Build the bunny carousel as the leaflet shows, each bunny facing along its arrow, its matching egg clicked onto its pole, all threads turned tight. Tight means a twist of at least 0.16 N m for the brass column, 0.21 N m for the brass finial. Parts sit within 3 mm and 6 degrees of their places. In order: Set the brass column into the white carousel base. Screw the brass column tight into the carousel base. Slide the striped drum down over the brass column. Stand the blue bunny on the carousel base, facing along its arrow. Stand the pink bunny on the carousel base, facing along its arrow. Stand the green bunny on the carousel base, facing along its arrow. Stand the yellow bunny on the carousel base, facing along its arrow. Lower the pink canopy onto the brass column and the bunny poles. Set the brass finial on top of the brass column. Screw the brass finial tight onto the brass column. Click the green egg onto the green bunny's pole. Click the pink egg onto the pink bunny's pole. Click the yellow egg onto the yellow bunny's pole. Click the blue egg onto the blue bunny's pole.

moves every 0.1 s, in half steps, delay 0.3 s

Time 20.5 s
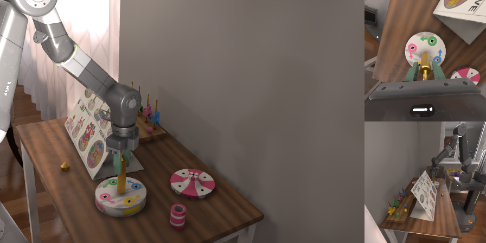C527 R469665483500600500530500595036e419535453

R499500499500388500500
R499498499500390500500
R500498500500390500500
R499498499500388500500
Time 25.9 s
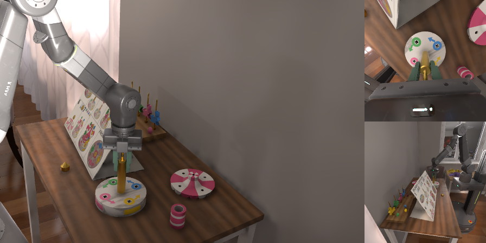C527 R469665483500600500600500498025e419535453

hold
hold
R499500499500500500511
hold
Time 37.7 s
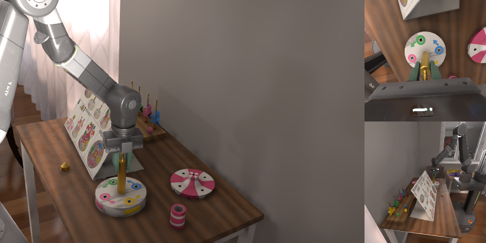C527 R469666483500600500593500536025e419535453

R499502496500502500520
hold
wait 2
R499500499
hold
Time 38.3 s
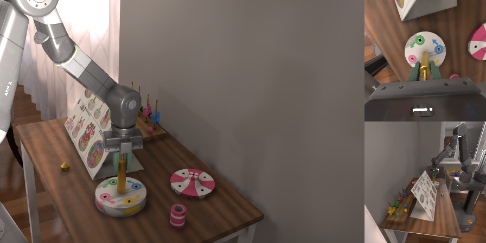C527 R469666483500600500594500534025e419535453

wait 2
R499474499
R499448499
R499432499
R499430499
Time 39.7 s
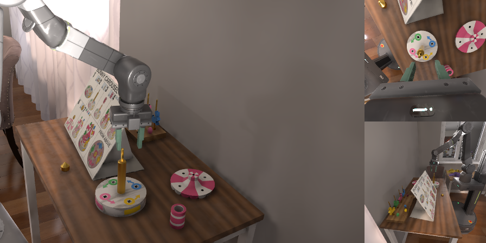C527 R476644479497600508594500533054e413529440

R586552455526500509500
R580558458526500509500
R566566466522500507500
R550570475517500504500
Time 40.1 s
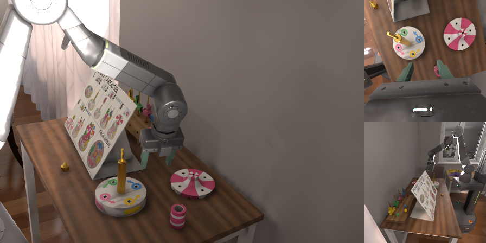C527 R497651469489595530594500533062e433536437

R528566486510500502500
R510556494504500502503
R501536499
R499520499
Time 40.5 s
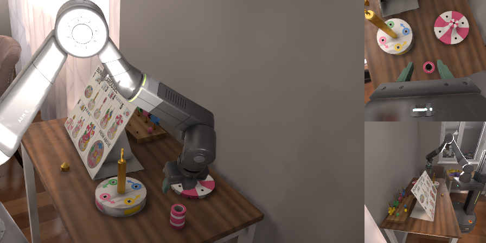C527 R512666461484588546594500534062e454549432

R497508500
R497502500
hold
hold
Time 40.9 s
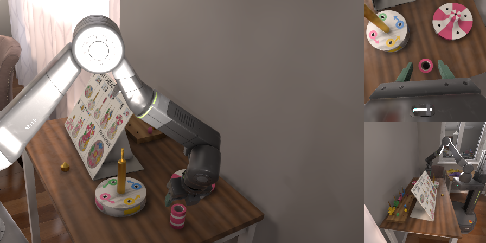C527 R514675460483586547594500534065e460555432

R497498500
hold
R496498501
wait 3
R497516503
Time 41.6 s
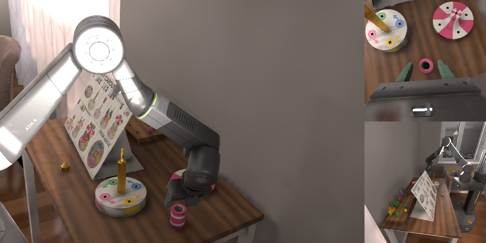C527 R513675460483587547594500534065e460555432

R497532503
R497542503
R496538501
R497528500
R497516500
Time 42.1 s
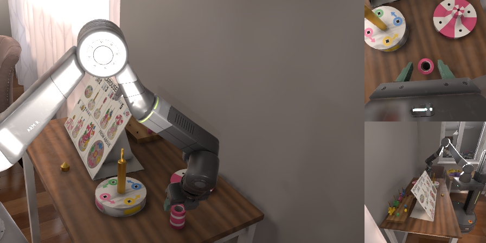C527 R513680461483587547594500534065e462557433

R499506499
R497502500
hold
hold
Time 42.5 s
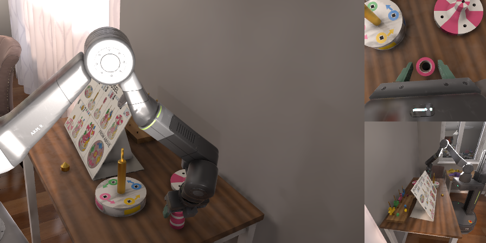C527 R513685461483586547594500534065e465561434

R497498500499500499460
R497498500499500499460
R497498500500500500460
hold
R499498501501500499460
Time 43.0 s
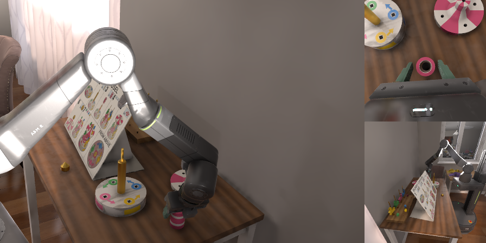C527 R513686461483587547594500534065e465561434

R497498500501500499490
R497498500500500500490
R497498500500500500490
hold
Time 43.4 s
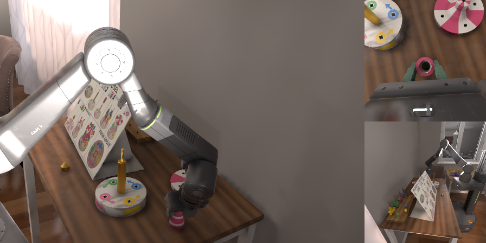C527 R513686461484587547594500534043e465561434

hold
hold
hold
hold
R494472502
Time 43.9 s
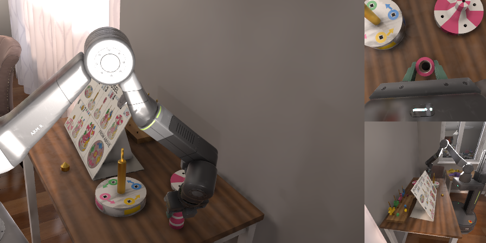C527 R513686461484587547594500534043e465561434

R487446506
R469422514
R451412523
R440406529500498500500
R436408533
R430410536
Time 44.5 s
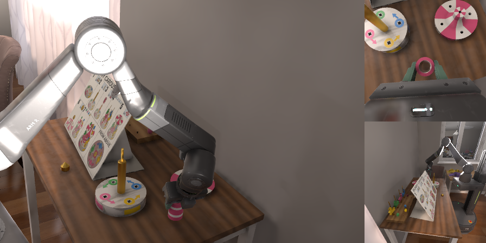C527 R510676462484587547594499533043e459554433

R427412535500498500500
R427414535
R426416537501498501500
R424418538
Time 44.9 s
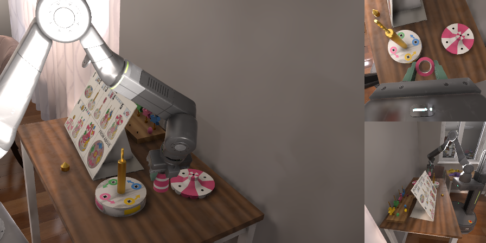C527 R497656469484587547594499534043e440539434

R424422538500498500500
R427440535500498500500
R434464532
R459498520501498501500
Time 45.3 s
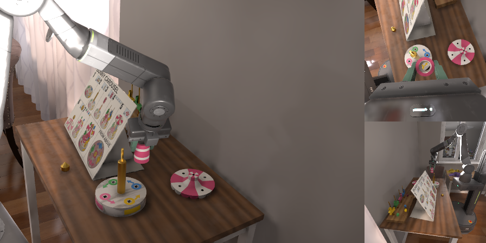C527 R481638477483587547594499535043e420529432

R484522509
R497528503
R499520499
hold
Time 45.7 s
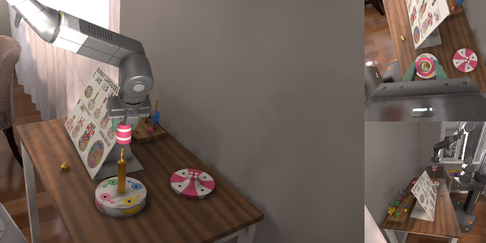C527 R468630484483587547593499536043e407525429

hold
hold
hold
hold
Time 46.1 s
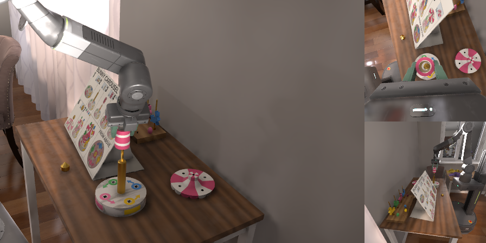C527 R468635484482586547593500536043e409526430

R500500500
hold
hold
hold
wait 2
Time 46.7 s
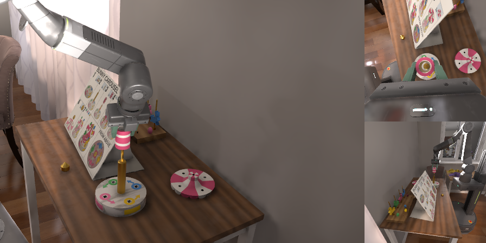C527 R468635484482586547593499536043e410526431

hold
R499506499
R500512500
R500522500
R499532499
R499542499
R499548499
R499542499
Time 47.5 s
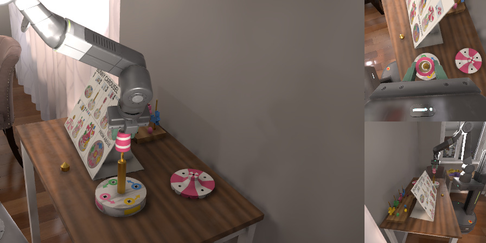C527 R468638484482587547593500537043e411527432

R499530499
R497520500
R497514500
R499508499
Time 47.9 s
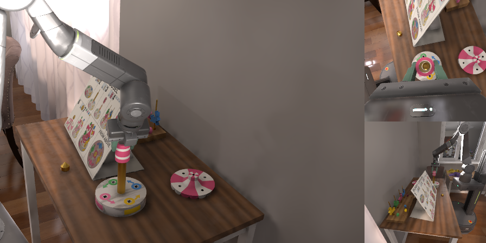C527 R468648484482586547593500537043e417529435

hold
hold
hold
R499520499
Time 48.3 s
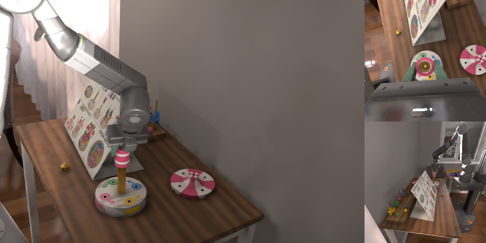C527 R468651484482586547593500536043e420530436

R499544499
R500560500
R500564500
R499566499
R499562499499500499500
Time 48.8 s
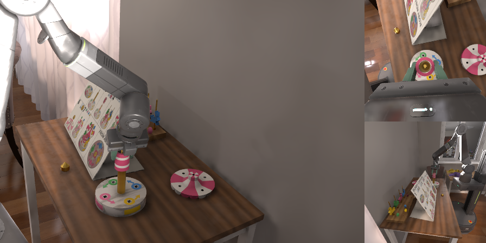C527 R468656484482586547593499537043e423532438

R499554499
R499542499
R499528499
R499516499
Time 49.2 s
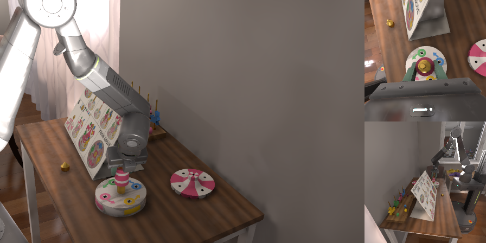C527 R468670484482587547593500537043e433538444

R499508499500500500500
hold
hold
R499500499500500500517
